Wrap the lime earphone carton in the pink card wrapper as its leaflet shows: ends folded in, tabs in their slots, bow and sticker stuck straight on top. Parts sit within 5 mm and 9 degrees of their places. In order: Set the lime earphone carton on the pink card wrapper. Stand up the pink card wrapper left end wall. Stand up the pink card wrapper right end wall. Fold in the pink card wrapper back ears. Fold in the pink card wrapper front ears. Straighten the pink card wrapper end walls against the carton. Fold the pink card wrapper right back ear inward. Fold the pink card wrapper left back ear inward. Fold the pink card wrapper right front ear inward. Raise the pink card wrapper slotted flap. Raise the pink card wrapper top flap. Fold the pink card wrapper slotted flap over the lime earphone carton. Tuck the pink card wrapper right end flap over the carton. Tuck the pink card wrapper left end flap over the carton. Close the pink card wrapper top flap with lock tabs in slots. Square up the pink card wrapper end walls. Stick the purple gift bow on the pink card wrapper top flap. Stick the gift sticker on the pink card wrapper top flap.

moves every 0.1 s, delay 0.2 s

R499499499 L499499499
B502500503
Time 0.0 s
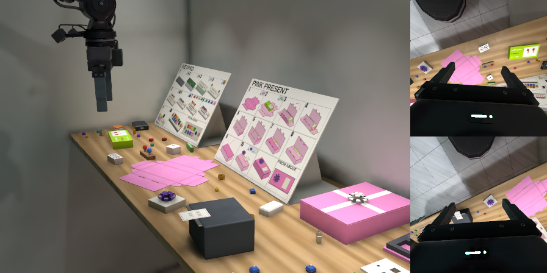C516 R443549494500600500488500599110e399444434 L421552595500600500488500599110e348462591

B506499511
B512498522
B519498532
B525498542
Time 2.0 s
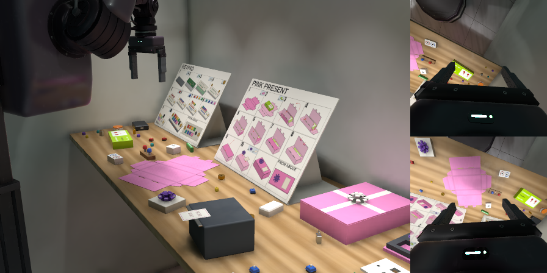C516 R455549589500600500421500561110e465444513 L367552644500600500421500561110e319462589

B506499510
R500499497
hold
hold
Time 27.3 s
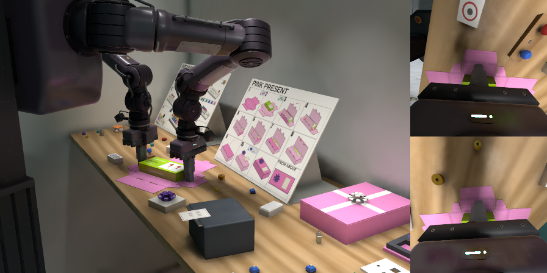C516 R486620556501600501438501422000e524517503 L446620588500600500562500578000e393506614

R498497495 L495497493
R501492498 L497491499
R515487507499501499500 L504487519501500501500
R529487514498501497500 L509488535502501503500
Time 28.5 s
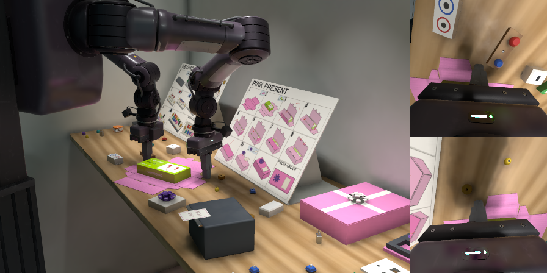C516 R499620562504600497438500421000e524515506 L449620601495600503561500579000e395505613

hold
hold
R495501504 L504501496
R491500507 L509500493
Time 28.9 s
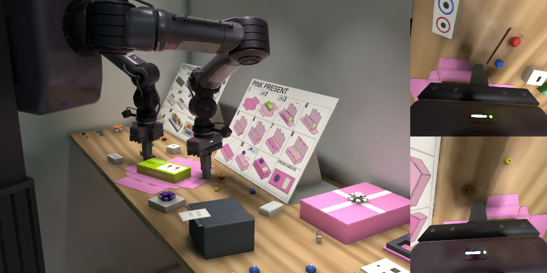C516 R499620562504600497438500421000e524516506 L449620601496600503561500579000e395506613

R491499507 L508499494
R493497505 L503497496
R493495505503499503500 L503495496497500496500
R493492505506499506500 L504493495494500493500
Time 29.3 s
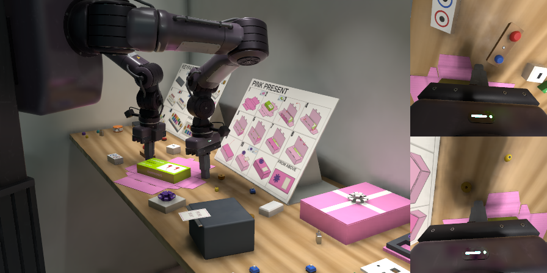C516 R498620563505600496438500421000e523516508 L451620600494600504561500579000e397506612

R493491505509500509500e506496479 L505492494492501490500
R494492503510500511500e506498474 L503492495490500488500
R495494502510500513500e505501472 L503493496489500487500
R493495504509500511500e503502479 L505494495491500489500
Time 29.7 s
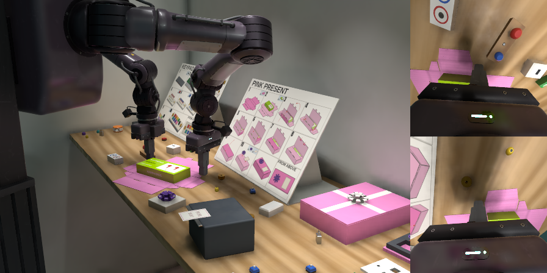C516 R496618565495600505439501421000e525515503 L452618599505600496561500579000e391505615

R489497509503500503500 L509498491498500497500
R485501512495500494500 L513502487505500506500
R485506513491500489500 L514506487509500511500
R488506509490500487500 L511505491510500512500
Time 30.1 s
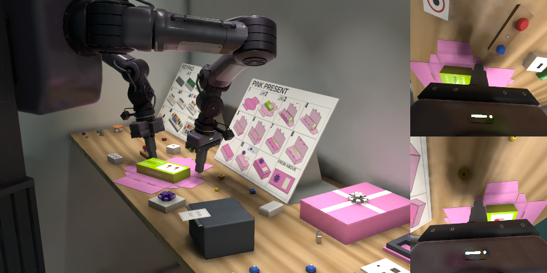C516 R492616568485598511439500421000e526515495 L456616596514598489561500579000e383506618

R496490501493500491500e490503528 L501490497507500508500e526491484
R504474491e502486499 L489475502503500503500
R502477472499500499500e509482480 L471477498502500501500
R495488457499500499500 L458488489501500501500
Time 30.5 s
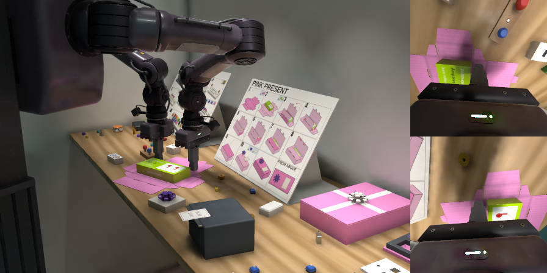C516 R489615570500600500439500421000e521516512 L459615594500600499561501579000e400505610

R492497459499500499500 L461497486501500501500
R491502469499500499500 L470502487501500501500
R491505474 L475505488
R490506475499500499500 L476506487500500501500
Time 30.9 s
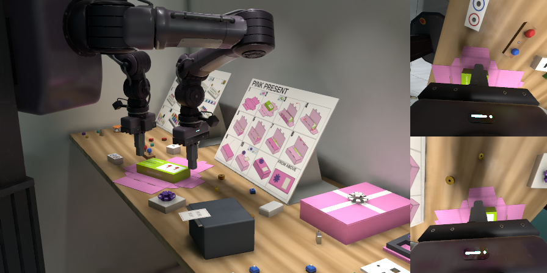C516 R488610554502600500439501421000e526512500 L444610589499600501561500579000e390500615

R486510473498500498500 L475510482501500502500
R483514474 L476514479501500502500e507510497
R488516484499500499500e499507503 L486516485501500501500e508509497
R495515495 L496515494
